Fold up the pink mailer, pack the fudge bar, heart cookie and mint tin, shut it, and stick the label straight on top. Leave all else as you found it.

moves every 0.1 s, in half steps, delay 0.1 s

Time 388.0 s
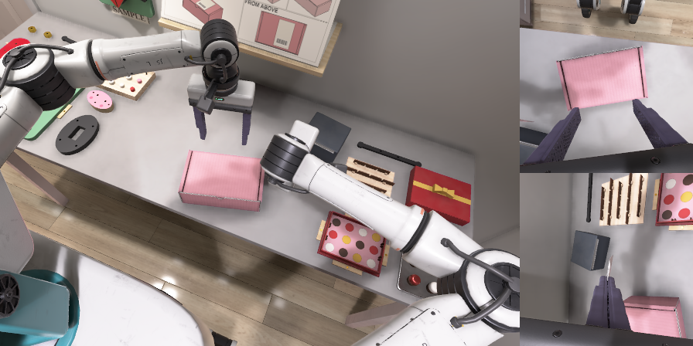C560 R534652349527579555466561428000e575591264 L492655363499600499401499511090e418596346

R390520507500472500500e465498552
R390520509500474500500
R392518510500474502500
R392516510502474502500
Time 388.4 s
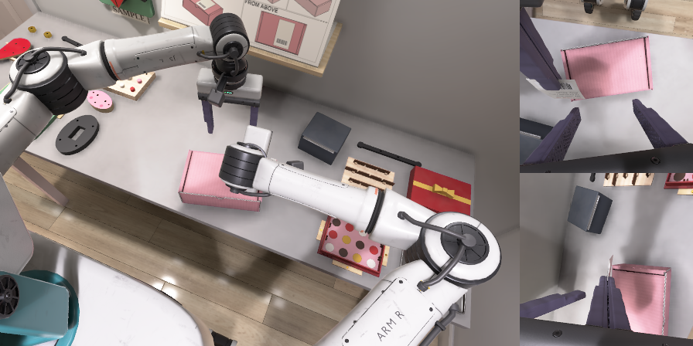C560 R510657351515579559481561423000e567591275 L495655366500600500401500510090e424595344

R400514509502474500500
R437510504502484500500
hold
R500500500
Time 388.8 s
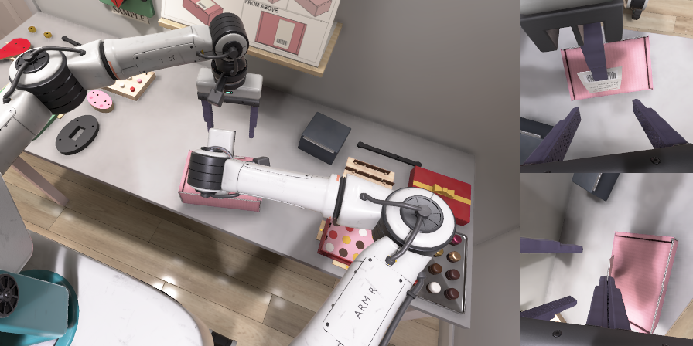C560 R493659352507579561492562422000e559594284 L495654367500600500401500510090e424595344

hold
R500502500 L500504500500500500460
R501516496500498500500 L501518496500500500460
R499530490 L501532492500500500460
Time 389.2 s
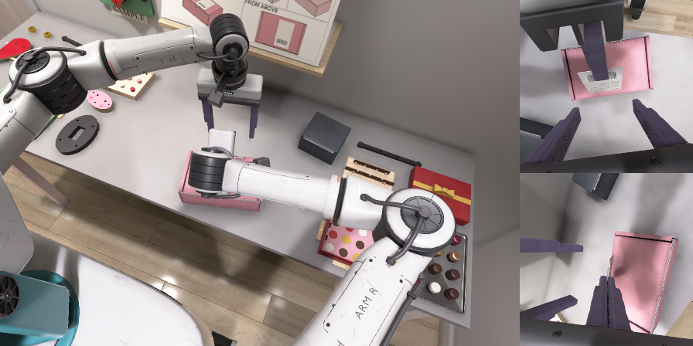C560 R493660352506579561492562422000e559594284 L495655366500600500401500510090e424595344

R498534484 L499540492
R497532477 L499542492
R499532476 L499542490
R499532476 L499540490
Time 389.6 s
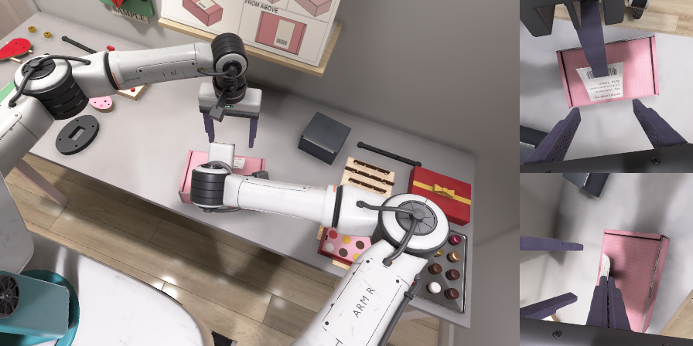C560 R493667348506579561493562422000e559598284 L495664365500600500401500510084e423599344

R499534480 L499540490498498500462
R498536484e500516500 L497540492
R497538490 L499542492500500500500
R497536494 L499540492
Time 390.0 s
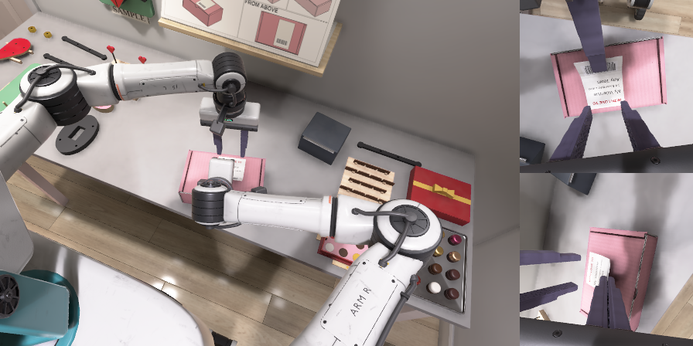C560 R493674344506579562493562422000e560602284 L495673362500600499400500509050e422604345

R501524496 L499540492
L499536494
L499534496
R500500500500500500513 L500530498
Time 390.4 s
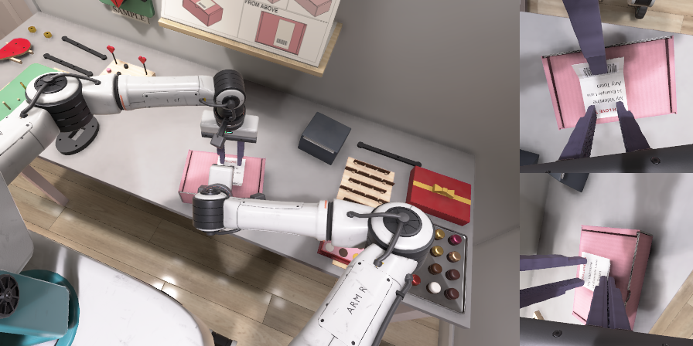C560 R493679343506579561492562422000e559605284 L495681361500600500400500510035e421608345

L500516500
hold
hold
L500512500
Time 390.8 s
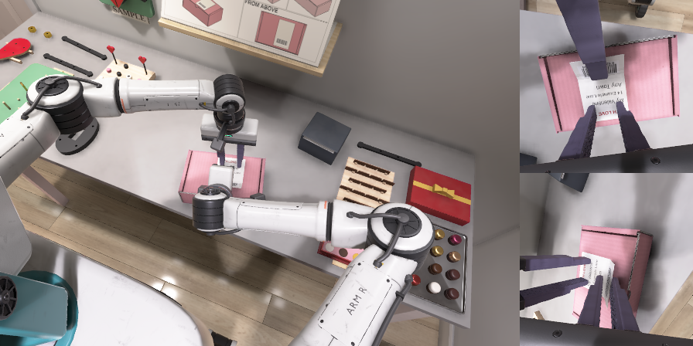C560 R493679343506579562492562422013e559606284 L494683361500600500400500510035e421610344

hold
R498496498
R500486484
R500476470498500500540
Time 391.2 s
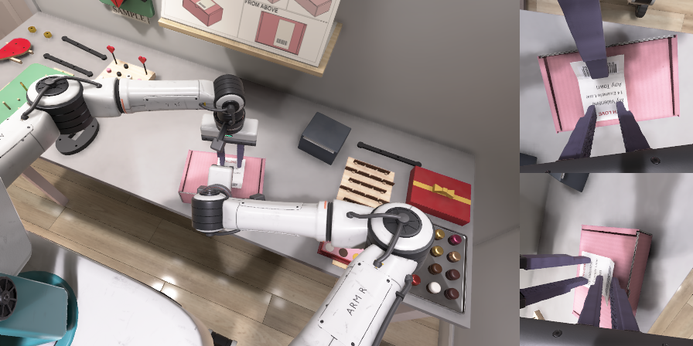C560 R492678342506579562493562422013e559605284 L494683361500600500400500509035e421610344

R504474468498500500540
R513478476496500501540 L500510500
R535480482490500501540 L500498498
R554478487486500500540 L501486494
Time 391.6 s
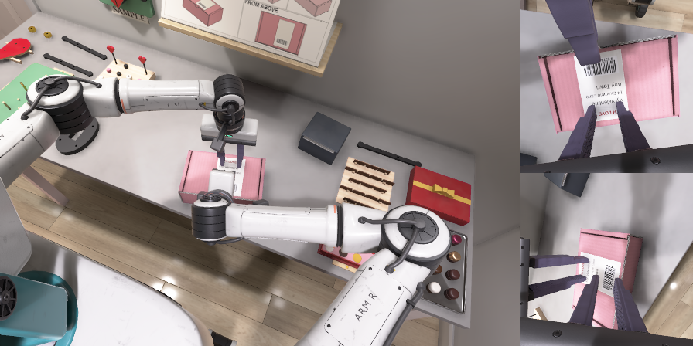C560 R495673336505580560492560420036e562602282 L494683361500600500400500509035e421610344

R575474486482500502540 L500480488
R589470482477500503540e553454420 L499484480
R595466483475500503540e545458421 L496494469
R593466482475500503540 L495500461
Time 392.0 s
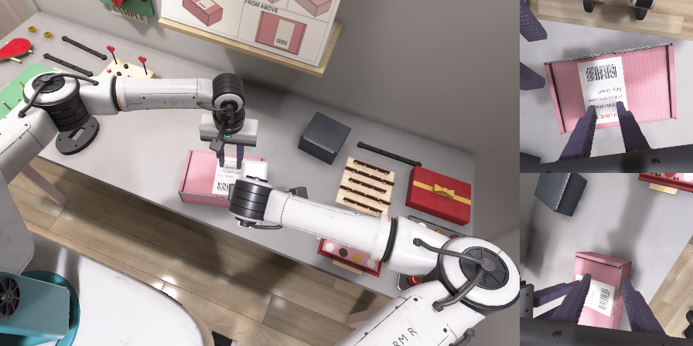C560 R512667332504588547492547412059e573594268 L494680357500600500400500510035e420608345

R593468480475500503530 L496508469
R589470482476500501500 L498514482
R556480489486500500500 L501520492
L501524496
